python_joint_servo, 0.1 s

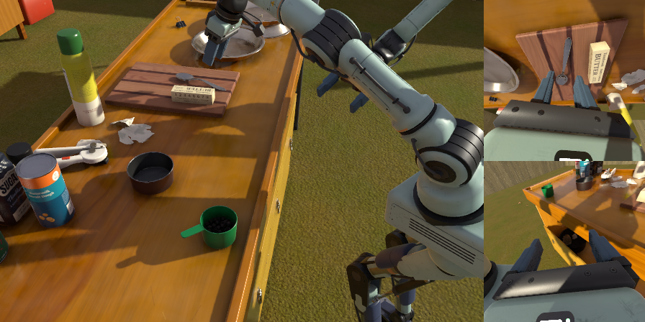R joints -16 26 9 124 80 43 34, 252 157 975, -10 94 -32, 99 11 0, 90. L joints 11 40 27 45 -50 76 29, 564 315 1011, 30 18 -94, -39 92 5, 40. Torso joints 291. Camera -310 893 1531, 60 -47 -65, -61 -79 0
right.servo_j([-0.276, 0.451, 0.162, 2.169, 1.400, 0.757, 0.600])
right.gripper.move(0.090)
left.servo_j([0.193, 0.695, 0.475, 0.790, -0.877, 1.323, 0.504])
left.gripper.move(0.040)
torso.move(0.291)

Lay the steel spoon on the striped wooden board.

left.servo_j([0.183, 0.687, 0.475, 0.780, -0.873, 1.342, 0.500])
